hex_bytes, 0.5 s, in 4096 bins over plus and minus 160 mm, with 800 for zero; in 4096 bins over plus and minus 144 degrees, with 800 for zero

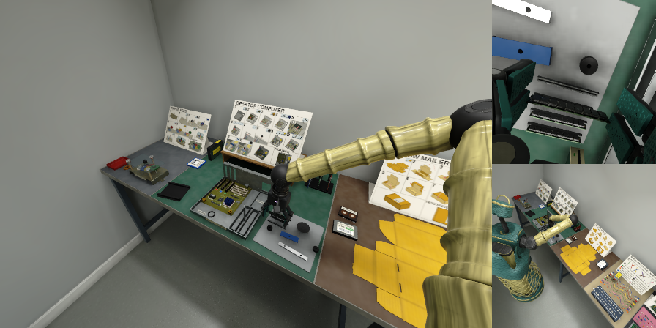R 132 647 521, 0 100 1, -84 -1 54, 87. Base. Head -10 35. Camera 727, 0 57 82, 100 0 0

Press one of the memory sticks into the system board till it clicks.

654C223997FF8067E84EE800800800800800
